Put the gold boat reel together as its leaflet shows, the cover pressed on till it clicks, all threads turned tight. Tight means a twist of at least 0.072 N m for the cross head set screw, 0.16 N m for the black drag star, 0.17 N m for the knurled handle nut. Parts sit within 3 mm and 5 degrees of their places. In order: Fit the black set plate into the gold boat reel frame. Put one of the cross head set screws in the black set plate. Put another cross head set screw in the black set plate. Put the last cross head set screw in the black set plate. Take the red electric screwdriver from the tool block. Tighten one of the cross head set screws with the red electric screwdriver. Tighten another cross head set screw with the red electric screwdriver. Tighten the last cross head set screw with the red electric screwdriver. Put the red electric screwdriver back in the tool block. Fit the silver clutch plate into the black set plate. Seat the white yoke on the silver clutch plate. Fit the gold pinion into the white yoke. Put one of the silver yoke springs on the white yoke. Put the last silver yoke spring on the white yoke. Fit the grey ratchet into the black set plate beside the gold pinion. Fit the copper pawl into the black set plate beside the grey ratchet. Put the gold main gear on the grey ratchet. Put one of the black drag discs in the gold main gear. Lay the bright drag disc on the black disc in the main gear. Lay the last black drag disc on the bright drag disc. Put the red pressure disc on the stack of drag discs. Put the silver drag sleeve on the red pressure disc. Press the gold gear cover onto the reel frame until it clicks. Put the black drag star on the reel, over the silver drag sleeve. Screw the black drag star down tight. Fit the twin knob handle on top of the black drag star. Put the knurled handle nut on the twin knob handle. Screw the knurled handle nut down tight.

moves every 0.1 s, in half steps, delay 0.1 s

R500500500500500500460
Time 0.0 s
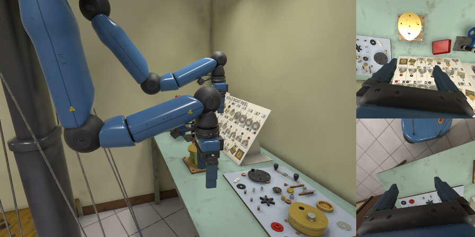C517 R518588389500600500485500599094e442544372 L544566498500600500485500599094e468530485

R495500505498498502460 L500496498501500496500
R490500515491494503460 L498488498502500488500
R486500522489490504500 L497482495503500480500
R484500524489490504460 L497476493504500474500
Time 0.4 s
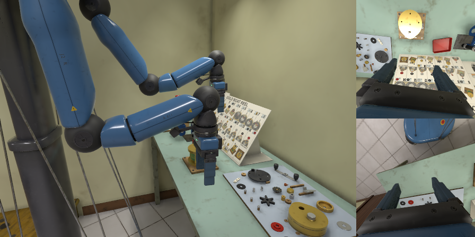C517 R517588392498600495481505598067e442544373 L544564497509600502485500599094e464532484

R487500520489492504460 L497476493502500474500
R489500516491494505461 L495478495502500478500
R494500511495496503500 L497482495503500482500
R497500504498498502500 L501486496502500486500
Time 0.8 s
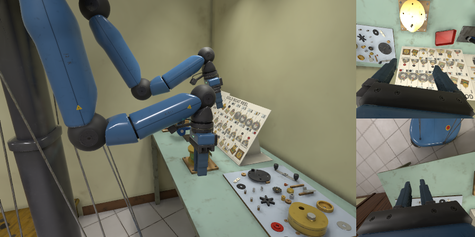C517 R514588396496599488476510597017e444544374 L543559496524597503485500599094e458536483

R500500500 L500492498501500492500
hold
hold
hold
B501500504
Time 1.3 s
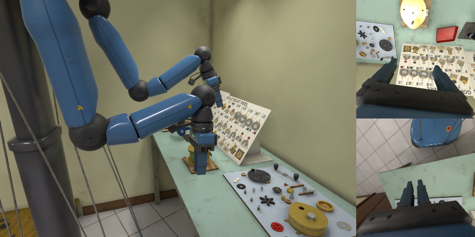C517 R514589396495599488476511596014e444544374 L543558495529596504485500599094e455537482

B505499515
B510499529
B515498542
B518498553
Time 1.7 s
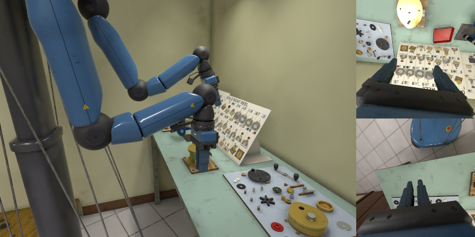C517 R518588402496599488470511595014e452544377 L540557504529595506479500598094e454537486

B521498562
B523498568
B524498571
B524498570
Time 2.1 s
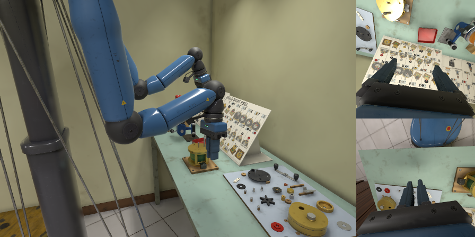C517 R530589426499599487452511587014e470544388 L532558530527596512460500592094e450537495

B523498567
B520498561
B517498551
B514498540
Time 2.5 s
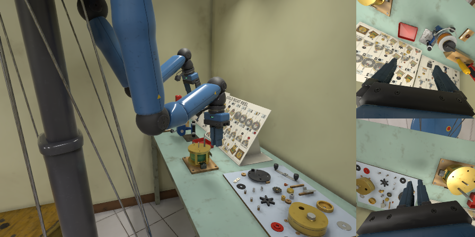C517 R536589449501599487437511577014e482544398 L519558551524596516444500583094e445537501

B509499527
B504500512
hold
hold
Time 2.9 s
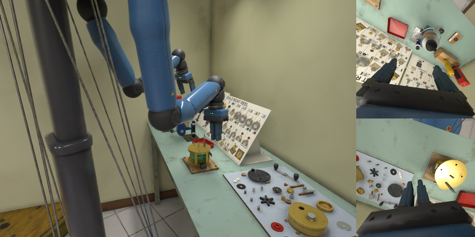C517 R537589460502599487430511571014e488544405 L512558561523596518437500578094e442537505

hold
hold
hold
hold
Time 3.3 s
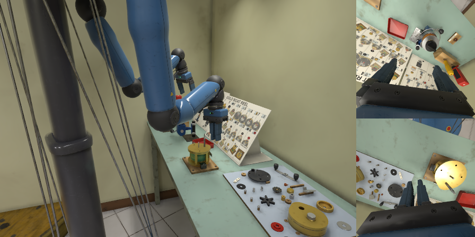C517 R537588459502599487430511571014e487544405 L511557560523596518437500578094e442537504

hold
hold
E499500
E486503
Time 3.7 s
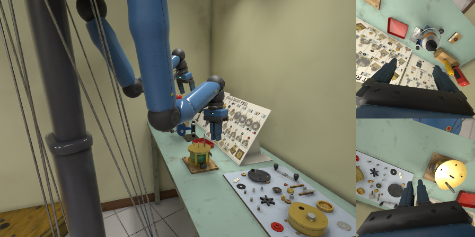C517 R537589460502599487430511571014e487544405 L512558560523596518437500578094e442537505

E459508
E429513
E411517
E413516
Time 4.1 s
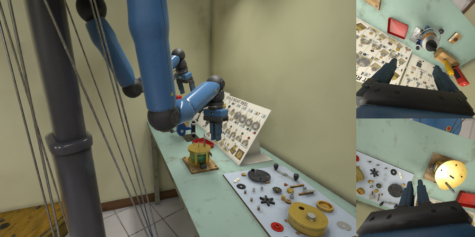C517 R537589460502599487430511571014e487544405 L512558560523596518437500578094e442537504

E436512
hold
hold
hold
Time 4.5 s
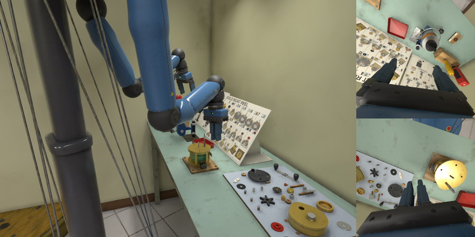C517 R537589459502599487430511571014e487544405 L512558560523596518437500578094e442537504

hold
hold
hold
R502500498500502500512
R515508497502510498500
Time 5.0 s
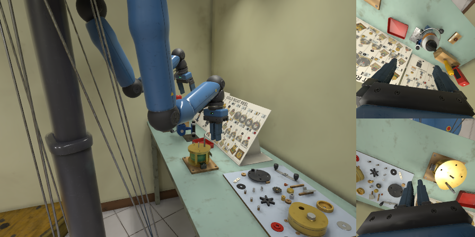C517 R537589459502599487431511571014e487544405 L512558560523596518437500578094e442537504

R531520497504520499500
R546528496505530497500
R558534496505538495500
R569540495507546497500
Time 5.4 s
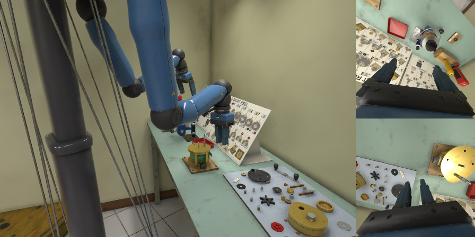C517 R547595459502599490448509585026e491544407 L512558560523596518437500578094e442537504

R575546492509552498500
R577548492509552496500
R575546492507550495500
R571540493507548497500
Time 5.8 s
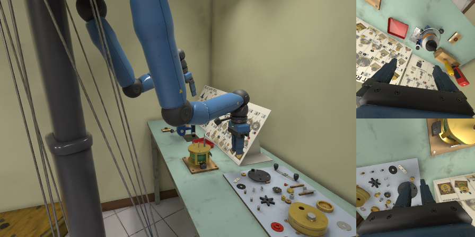C517 R562604457500600495481505598026e498542410 L512558560523596518437500578094e442537504

R563536493506544499500
R552532495506534499500
R540530496504526499500
R523526499502516498500
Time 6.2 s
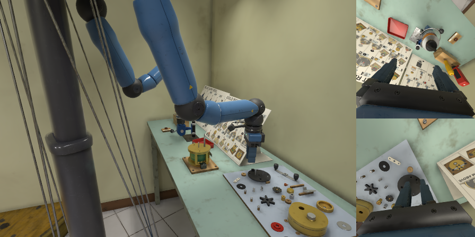C517 R576613456499600500514501599026e510538415 L512558560523596518437500578094e442537504

R510522500500508498500
hold
R500502500
hold
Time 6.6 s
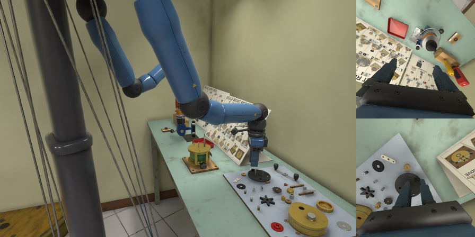C517 R578616456500600500517500599026e511538416 L512558560523596518437500578094e442537504

hold
hold
R500510500500500500486
R500522500
R500528500
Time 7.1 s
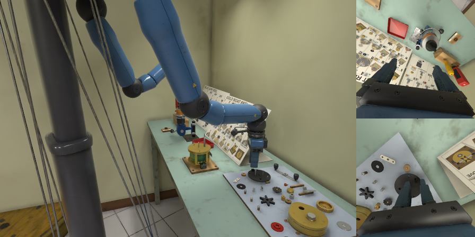C517 R578618456500600500517500599026e511538416 L512558560523596518437500578094e442537504

R500528500
R500524500
R500520500
hold
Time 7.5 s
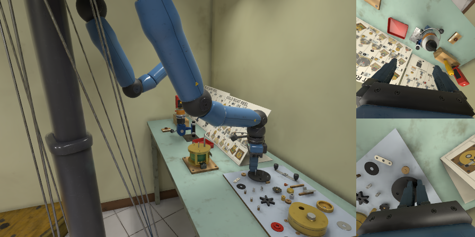C517 R578624456500600500517500599012e514537417 L512558560523596518437500578094e442537504

hold
hold
R498500498502500500488
hold
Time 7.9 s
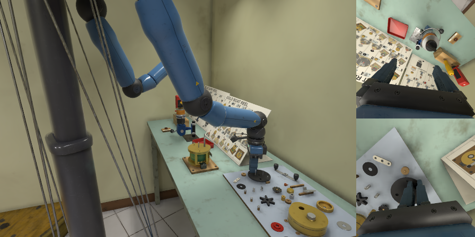C517 R578625456500600500517500599012e514536417 L512558560523596518437500578094e442537504

R500500500
hold
hold
hold
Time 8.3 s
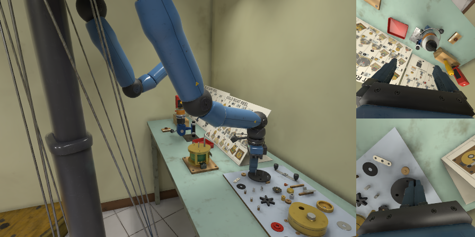C517 R578625456500600501517499599005e514536417 L512558560523596518437500578094e442537504

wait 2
R500478500
R498456502500498500500
R485444505500486500500
R467438509498470500500
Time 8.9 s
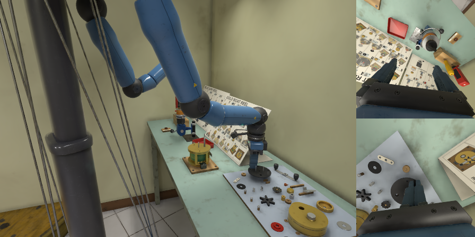C517 R577619456500600501515499599005e512537416 L512558560523596518437500578094e442537504

R450440516498454500500
R436446521500442502500
R430448522500434502500
R428446521500432500500
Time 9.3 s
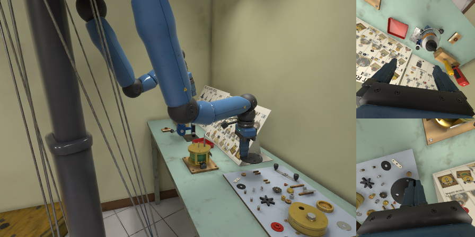C517 R565606460500600500477500597005e502541413 L512558560523596518437500578094e442537504

R427446523500434502500
R427448523500434502500
R427452523500432502500
R427458523500432500500
